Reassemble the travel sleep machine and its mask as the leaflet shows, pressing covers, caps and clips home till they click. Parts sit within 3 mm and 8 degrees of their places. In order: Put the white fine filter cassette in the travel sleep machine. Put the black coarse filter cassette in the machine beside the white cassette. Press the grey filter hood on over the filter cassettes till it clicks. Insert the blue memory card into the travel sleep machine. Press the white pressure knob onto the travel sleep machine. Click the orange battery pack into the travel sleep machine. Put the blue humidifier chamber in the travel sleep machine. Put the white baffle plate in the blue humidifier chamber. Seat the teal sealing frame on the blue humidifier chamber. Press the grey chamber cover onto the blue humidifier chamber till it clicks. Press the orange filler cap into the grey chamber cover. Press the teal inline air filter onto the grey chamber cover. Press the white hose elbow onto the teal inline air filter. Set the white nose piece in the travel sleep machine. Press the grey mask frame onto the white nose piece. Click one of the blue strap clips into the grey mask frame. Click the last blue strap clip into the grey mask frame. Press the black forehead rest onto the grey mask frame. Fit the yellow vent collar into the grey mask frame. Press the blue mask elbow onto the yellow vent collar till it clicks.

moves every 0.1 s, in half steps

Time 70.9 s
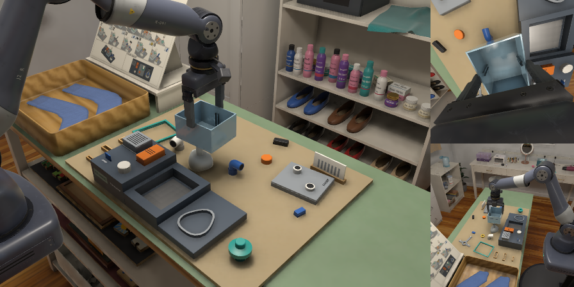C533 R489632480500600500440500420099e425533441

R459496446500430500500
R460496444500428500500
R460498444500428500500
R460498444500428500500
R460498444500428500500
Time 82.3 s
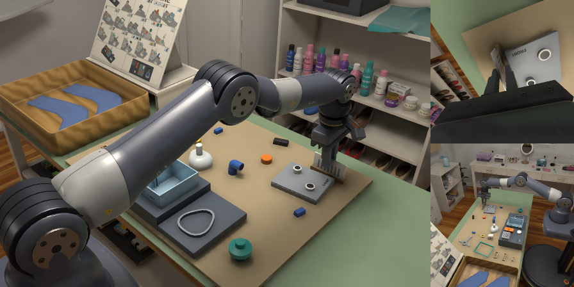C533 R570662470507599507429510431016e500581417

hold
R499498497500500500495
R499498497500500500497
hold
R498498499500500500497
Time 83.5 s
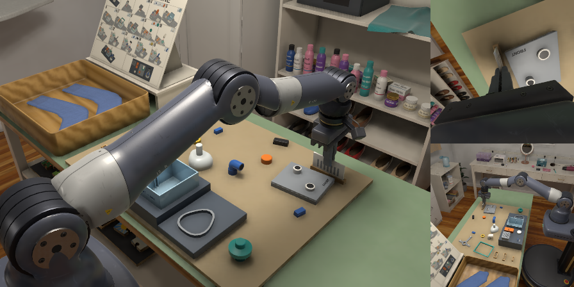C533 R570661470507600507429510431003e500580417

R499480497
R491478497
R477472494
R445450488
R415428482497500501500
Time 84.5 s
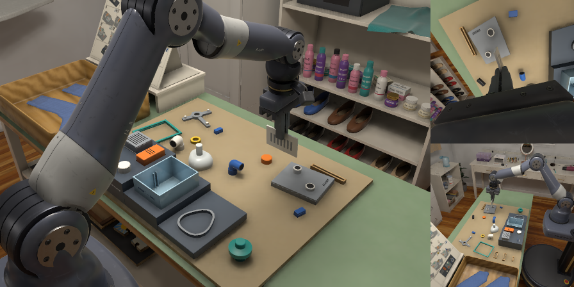C533 R533635463506600504429507430003e475540407

R382492475
R381498472497500503500
R381498472496500505500
R380500474
R382500475499500504500
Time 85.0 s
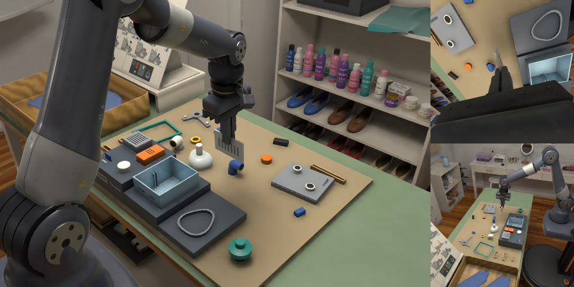C533 R501634457503600502428504430003e457527400

R382498473499500504500
R386500474497500503500
R392510476497500503500
R406520479499500504500
R437520485499500504500
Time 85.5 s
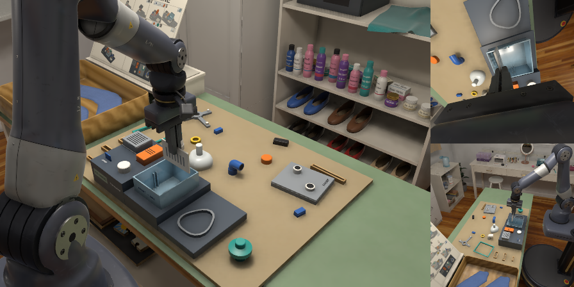C533 R471637451501600500428501430003e444521393

R467516491
R487508496
R496502499
hold
hold
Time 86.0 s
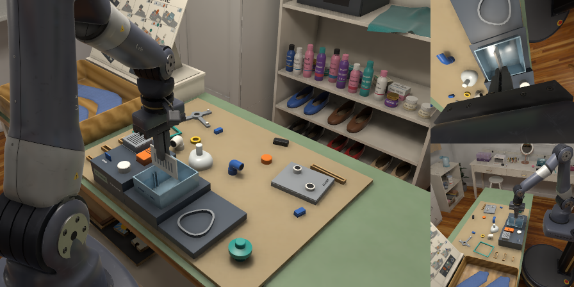C533 R466639450500600500428500430003e443521394

hold
hold
hold
R501500498
R503500499
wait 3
R499502497
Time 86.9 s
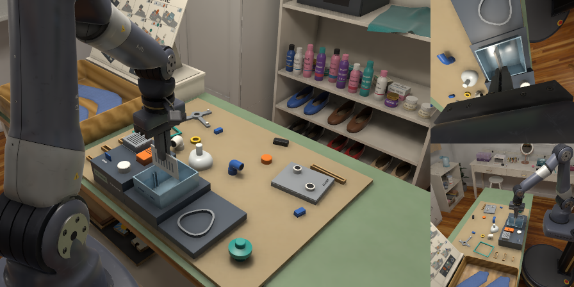C533 R467639450500600500428500430003e443522394

R499504497
R501510498
R501518498
R501526498
R501530498
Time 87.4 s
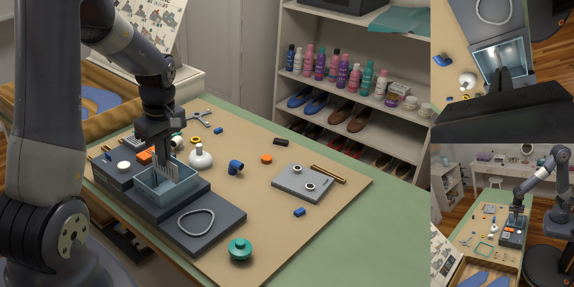C533 R467644450500600500428500430003e444523396

R501526498
R501520498
R499510497
R499504497
hold
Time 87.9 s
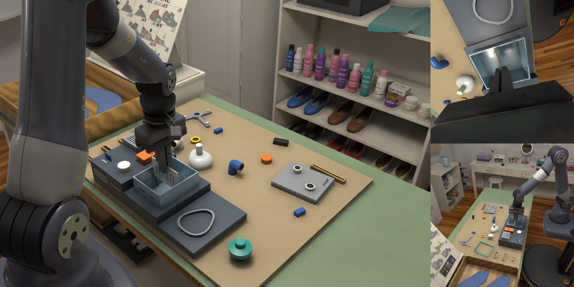C533 R466648450500600500428500430003e446524400

hold
R501508498
R501520498
R501530498
R500532500
R501530498
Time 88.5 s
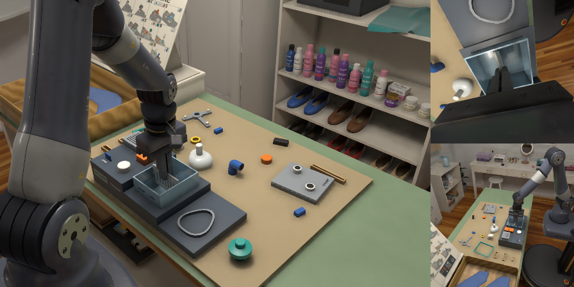C533 R466654450500600499428500430003e447527404

R501524498
R501512498
hold
hold
R501502498500500500510
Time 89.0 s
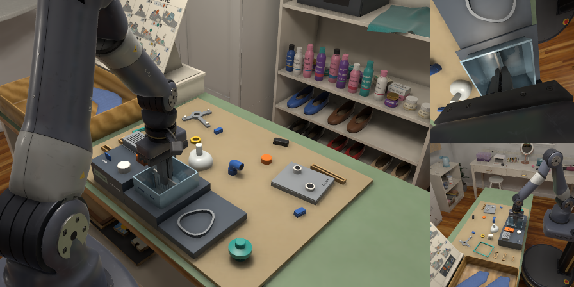C533 R466657450500600500428500430003e448528406

hold
hold
hold
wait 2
R501490498
R501476498
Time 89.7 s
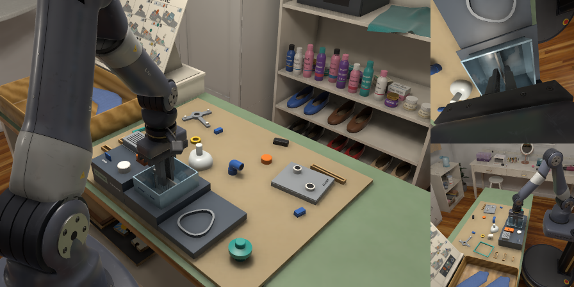C533 R467656450500600500428500430013e448528406

R500454500
R498436506502496501500
R494438525502486501500
R490454549500474500540
R485476582497458501540
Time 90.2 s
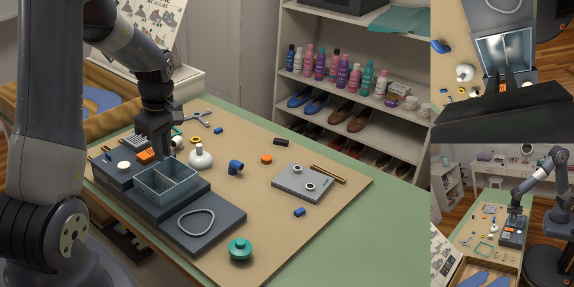C533 R465643456500600500436500423015e444524400

R482492604499446502540
R478500615500440500540
R478500615502438501540
R478500615502438501540
R478500615502438501540
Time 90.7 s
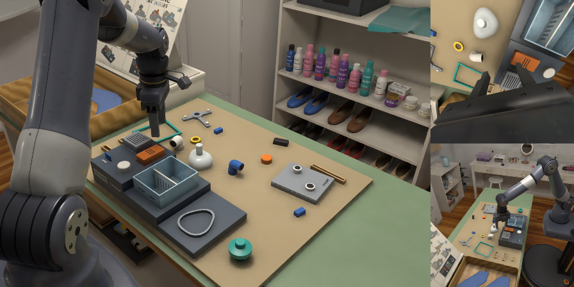C533 R459642490499600499492499400064e444535419

R478510617502438501540
R478526615502440501540
R479550613503440499532
R479572611503442499500
R484580592502452501500
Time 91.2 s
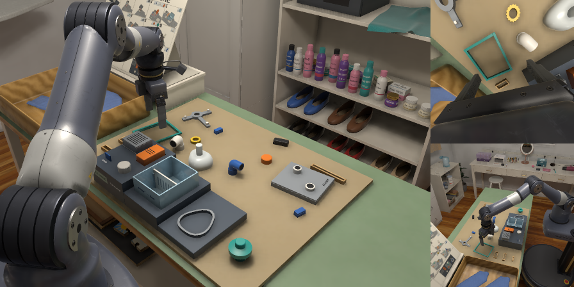C533 R454655520500600499546499411109e442560441

R488576566502466501500
R493554533502482501500
R499530510502494501500
R502508501
hold
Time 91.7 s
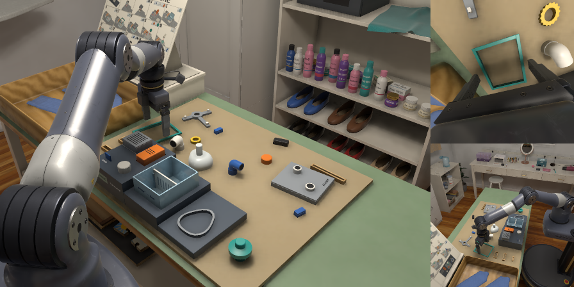C533 R452666527499600499557500418110e442577449

R501498498
hold
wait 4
R499496496
hold
hold
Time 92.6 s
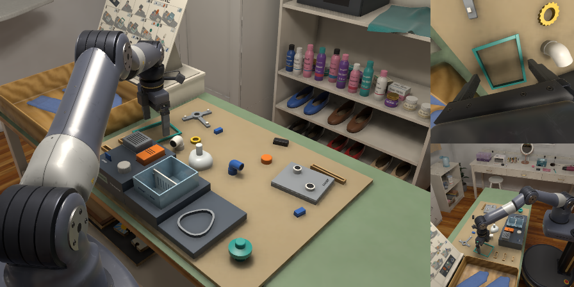C533 R452665527499600500557500418110e442576449

hold
R501502498
R501508496
R501516496
R499520497
R499518497
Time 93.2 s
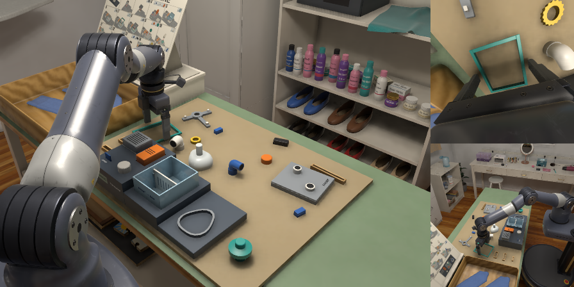C533 R452669527499600499557500417110e442578450

R501510498
R501504496
hold
hold
R499498497500500500495
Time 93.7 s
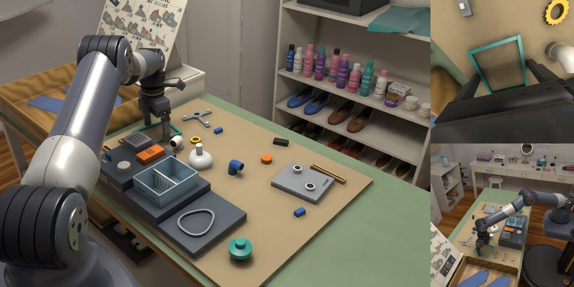C533 R452671527499600499557500418110e442579450

hold
hold
R501498498503500499495
hold
R501496498500500500495
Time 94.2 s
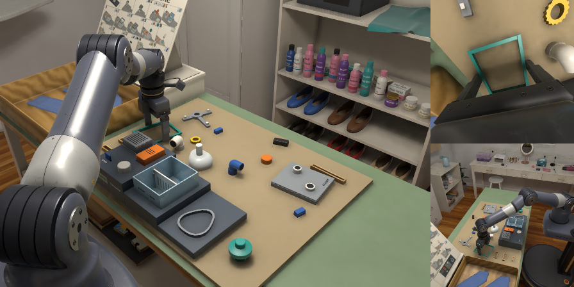C533 R452671527500600500557500418100e442578450

hold
R501498498500500500495
hold
hold
hold
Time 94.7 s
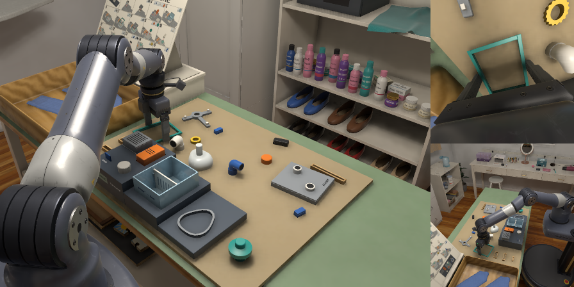C533 R452671527500600500557500418099e442579450

hold
hold
R499488497
R499476497
R499452497
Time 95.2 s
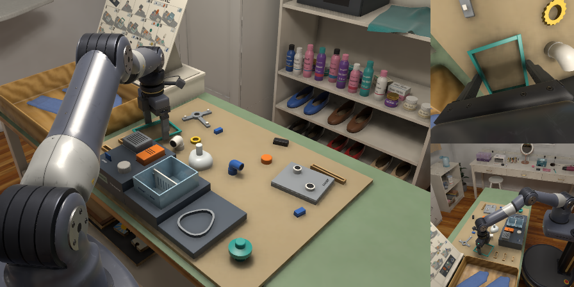C533 R452669527500600500557500418099e442577449

R501428496
R502412488
R505410474500498500500
R510418444500496500500
R518428415500494500500
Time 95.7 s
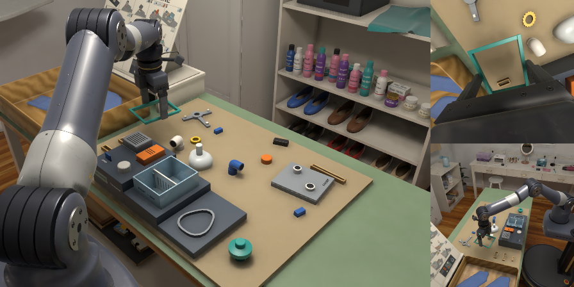C533 R453648521500600500558500418099e442561442

R521450393500494500500
R522476383497494501500
R524492379497492501500
R521498381498492499500
R521500381498492499500
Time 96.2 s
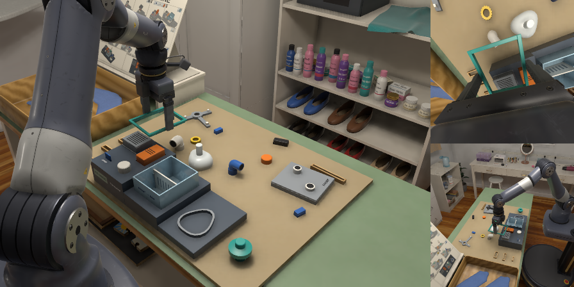C533 R459641491500600500563500422099e443537421

R524498379500492500500
R524500379500494500500
R523504381498494499500
R521518389498494499500
R518532403498494499500
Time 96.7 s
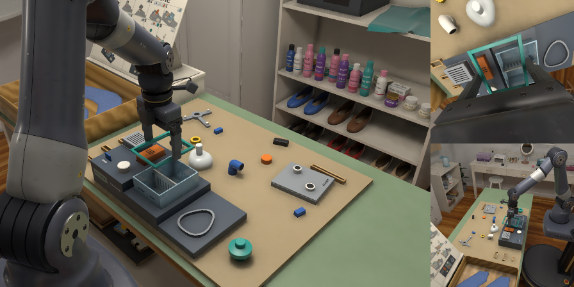C533 R465643459500600500568500427099e444525402

R512532432
R508522465500498500500
R503510486
hold
hold
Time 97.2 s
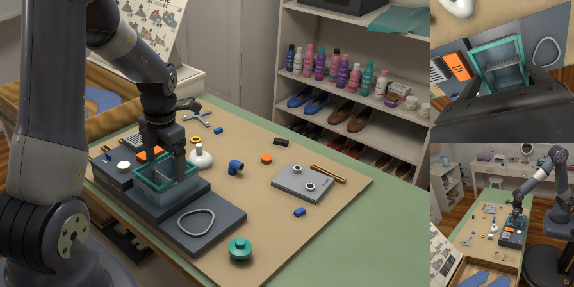C533 R467648450500600500569500428099e446524399

hold
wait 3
R503500499
hold
R500500500
hold
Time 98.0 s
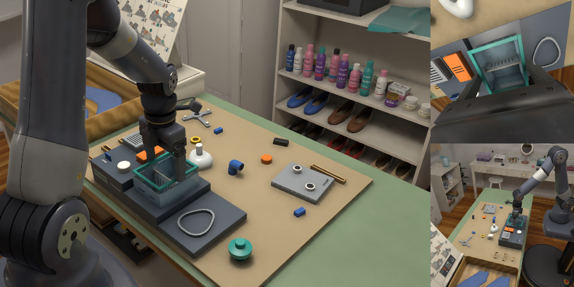C533 R467648450500600500569500428099e446524400

hold
R499500496
R499502496
R501508498
R501512498
R501512498
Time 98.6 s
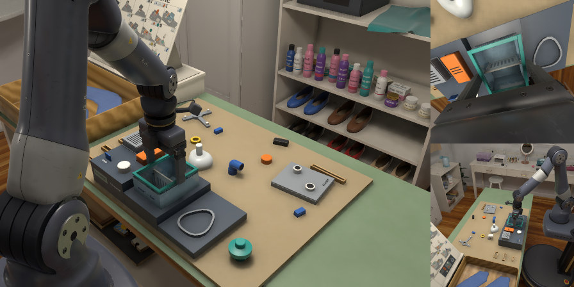C533 R467650450500600500569500428099e446525401

R501510498
R501506498
hold
hold
hold
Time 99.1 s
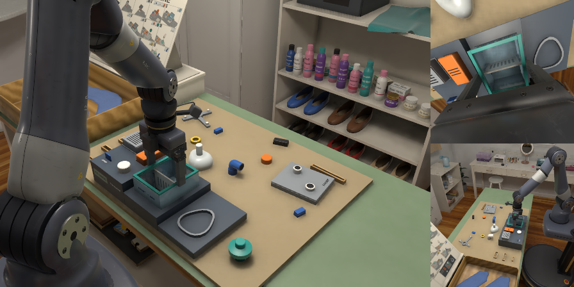C533 R467651450500600500569500428099e447525402

hold
hold
R499502497500500500511
hold
hold
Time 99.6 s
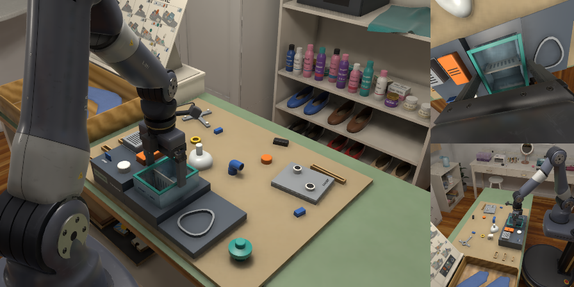C533 R467651449500600500569500428110e447526402

hold
hold
hold
hold
hold
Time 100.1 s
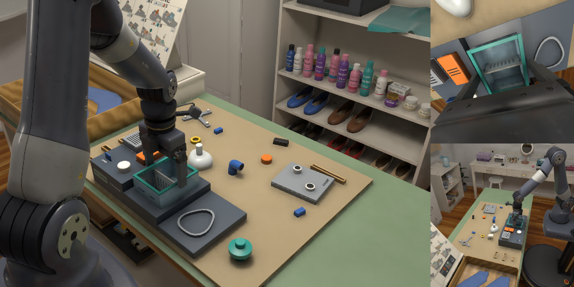C533 R466651449500600500570500428110e447526402

hold
hold
R503490499502500501497
R508480501
R528468503500504500500
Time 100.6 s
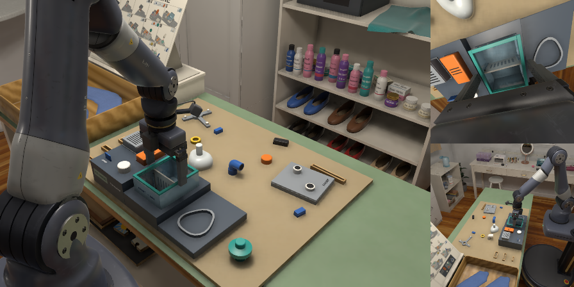C533 R467649450500600500569501428107e446525400

R552460507500508500500
R583470511500514500500
R607486515500518500500
R619496517498520499500
R619500515498520499500
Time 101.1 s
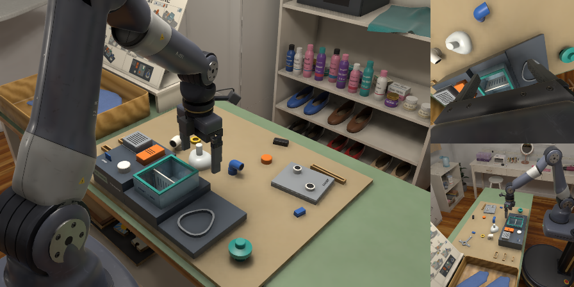C533 R491643453499600500559500419107e456528401

R621500516501520498500
R621500517501520498500
R619500517501520498500
R621506517501520498500
R619524517500520500500
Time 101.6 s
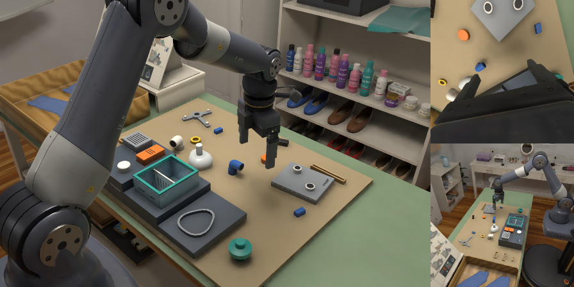C533 R524644458500600500543500410107e474539407

R616546518500520500500
R609564516501518498500
R595570513501516498500
R564554509501510498500
R532530505501506498500
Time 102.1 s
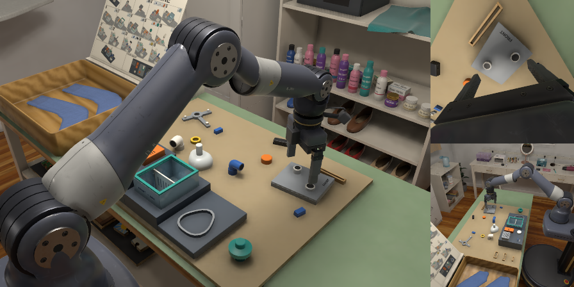C533 R551659462499600499528500404107e492562414

R512510502
hold
hold
hold
hold
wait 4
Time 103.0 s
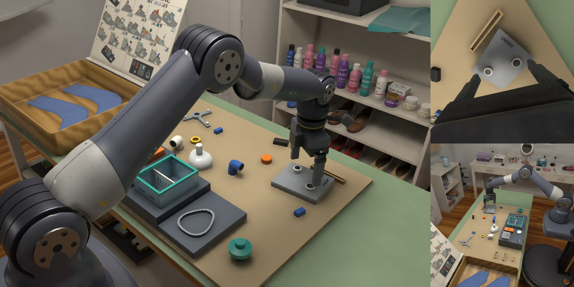C533 R552661462500600500527500404107e493564415

R498502499
R498510499
R499524497
R499530497
R499526497
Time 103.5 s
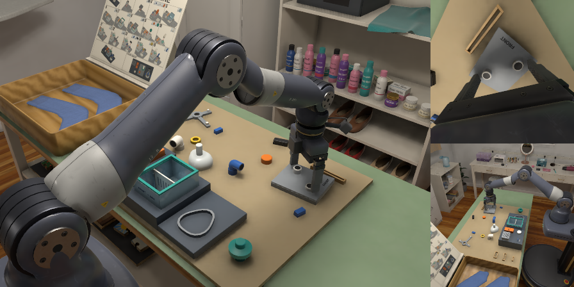C533 R552666462500600500527500404107e494566415

R498516499
hold
hold
R499498497500500500460
R499498497500500500460
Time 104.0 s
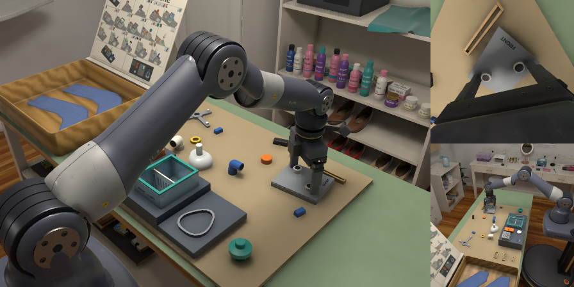C533 R552668462500600500527500404100e495567416

R501498498500500500460
R501500498500500500460
R499500497500500500490
R499500497500500500490
R499500497500500500490
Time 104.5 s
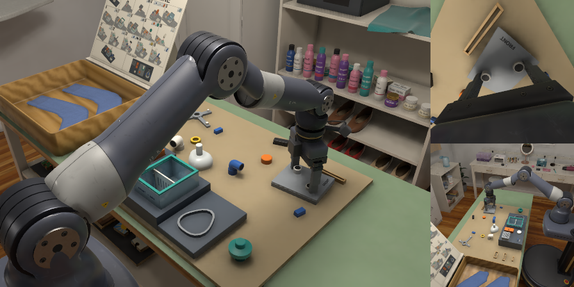C533 R552668462500600500527500404093e495568416

hold
hold
hold
hold
hold
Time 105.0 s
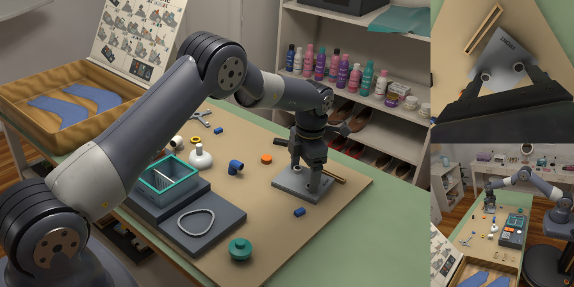C533 R552668462500600500527500404093e495568416

hold
R498490499
R492478497500504500500
R472450495500516500500
R446426492500530500500
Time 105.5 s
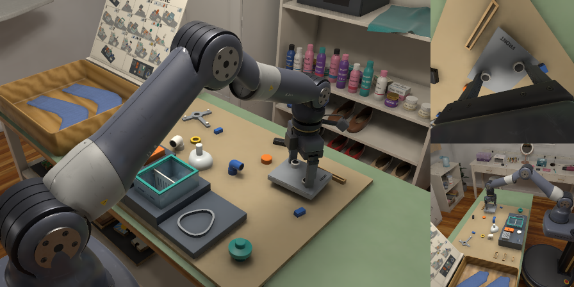C533 R548661461500600500519500402093e492563415

R414412486500546500500
R390412482500560500500
R382420481500566500500
R378432480500568500500
R380458481499568502500
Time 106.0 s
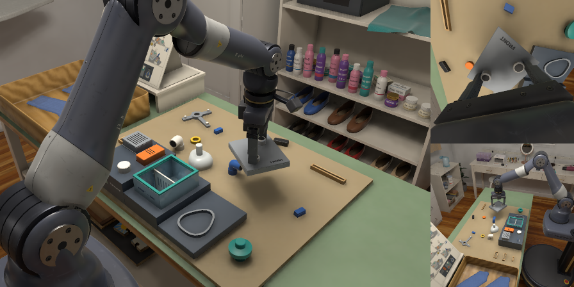C533 R518640457501600500462500408093e471537406

R378480480501570503500
R378492480501570503500
R378496480500568500500
R375500481500570500500
R380502481499570502500
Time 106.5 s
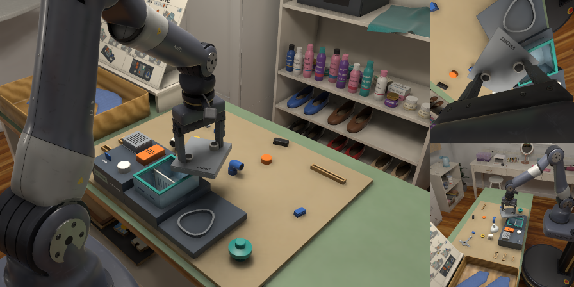C533 R485639453501600500413501450093e453525398

R390510482499564502500
R402518484499556502500
R434520488501540503500
R467516493502522501500
R487508496500508500500
